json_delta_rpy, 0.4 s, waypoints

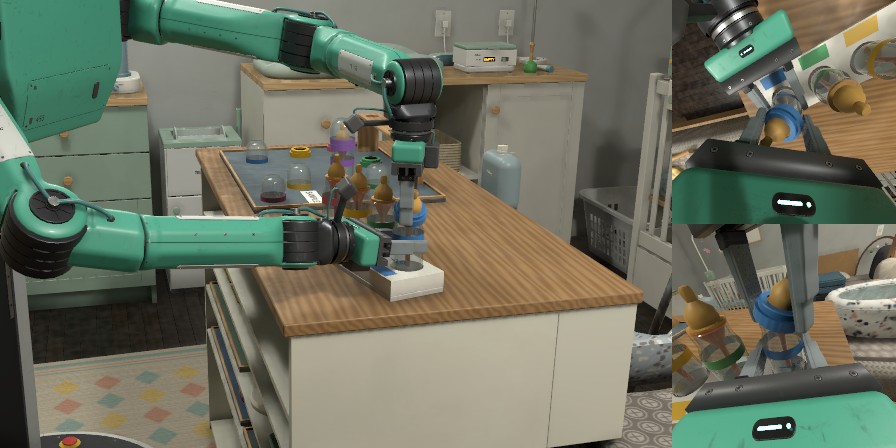R 745 44 917, 65 74 -14, 75 -66 0, 49. L 742 37 968, 0 0 -100, -18 98 0, 52. Base. Camera 1116 -1316 1385, -33 90 -30, 94 35 1

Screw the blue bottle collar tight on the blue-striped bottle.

{"right": {"position": {"x": 1.2, "y": -1.7, "z": -0.2}, "rotation": {"roll": 0.2, "pitch": -0.2, "yaw": -0.3}, "grip": 0.36}, "left": {"position": {"x": -0.2, "y": 2.1, "z": -1.0}, "rotation": {"roll": 0.0, "pitch": 0.2, "yaw": -18.1}, "grip": 0.39}}
